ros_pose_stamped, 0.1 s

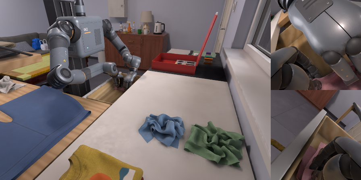R 267 43 680, 0 1 -100, 0 100 1, 0, tips 15 46 120, 25 59 124, 6 61 125, -13 55 121. L 362 34 679, -1 -1 -100, 1 100 -1, 0, tips 17 -45 121, 25 -59 125, 6 -56 124, -13 -52 121. Base. Camera 801 -860 1199, -34 81 -47, 92 39 0
right_pose: {position: {x: 0.2672, y: 0.0431, z: 0.6795}, orientation: {x: 0.001, y: 1.000, z: 0.007, w: 0.001}}
right_gripper: {position: 0.0000}
right_thumb: {thumb_x: 0.0147, thumb_y: 0.0463, thumb_z: 0.1202}
right_index: {index_x: 0.0246, index_y: 0.0587, index_z: 0.1244}
right_middle: {middle_x: 0.0056, middle_y: 0.0605, middle_z: 0.1251}
right_ring: {ring_x: -0.0133, ring_y: 0.0549, ring_z: 0.1214}
left_pose: {position: {x: 0.3619, y: 0.0343, z: 0.6791}, orientation: {x: -0.003, y: -1.000, z: 0.007, w: 0.005}}
left_gripper: {position: 0.0000}
left_thumb: {thumb_x: 0.0169, thumb_y: -0.0451, thumb_z: 0.1211}
left_index: {index_x: 0.0246, index_y: -0.0587, index_z: 0.1246}
left_middle: {middle_x: 0.0056, middle_y: -0.0561, middle_z: 0.1239}
left_ring: {ring_x: -0.0130, ring_y: -0.0520, ring_z: 0.1210}
base: {forward: 0.0000, left: 0.0000, turn_left: 0.000}

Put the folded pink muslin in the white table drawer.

right_pose: {position: {x: 0.2661, y: 0.0365, z: 0.6783}, orientation: {x: 0.004, y: 1.000, z: 0.008, w: -0.003}}
right_thumb: {thumb_x: 0.0210, thumb_y: 0.0714, thumb_z: 0.1062}
right_index: {index_x: 0.0226, index_y: 0.0395, index_z: 0.1160}
right_middle: {middle_x: 0.0056, middle_y: 0.0483, middle_z: 0.1195}
right_ring: {ring_x: -0.0132, ring_y: 0.0536, ring_z: 0.1207}
left_pose: {position: {x: 0.3644, y: 0.0288, z: 0.6788}, orientation: {x: -0.003, y: -1.000, z: 0.006, w: 0.004}}
left_thumb: {thumb_x: 0.0219, thumb_y: -0.0728, thumb_z: 0.1058}
left_index: {index_x: 0.0225, index_y: -0.0376, index_z: 0.1152}
left_middle: {middle_x: 0.0056, middle_y: -0.0461, middle_z: 0.1189}
left_ring: {ring_x: -0.0131, ring_y: -0.0524, ring_z: 0.1210}
